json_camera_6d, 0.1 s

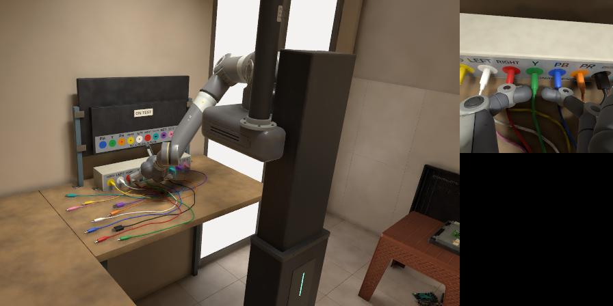R -374 109 1528, -55 38 74, 74 -18 65, 14, tips 0 -19 157, 30 125 157, 0 18 160, -30 124 158. Base. Camera 675, 8 -94 -33
{"arm": {"position": [-0.374, 0.109, 1.528], "rotation": [-0.382, -0.906, 0.180, 0.741, -0.184, 0.646], "gripper": 0.014, "thumb": [0.000, -0.019, 0.157], "index": [0.030, 0.125, 0.157], "middle": [0.000, 0.018, 0.160], "ring": [-0.030, 0.124, 0.158]}, "base": [0.000, 0.000, 0.000]}

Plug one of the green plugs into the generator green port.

{"arm": {"position": [-0.372, 0.116, 1.525], "rotation": [-0.353, -0.923, 0.153, 0.753, -0.184, 0.632], "gripper": 0.012, "thumb": [0.000, -0.020, 0.157], "index": [0.030, 0.125, 0.157], "middle": [0.000, 0.016, 0.160], "ring": [-0.030, 0.122, 0.159]}, "base": [0.000, 0.000, 0.000]}
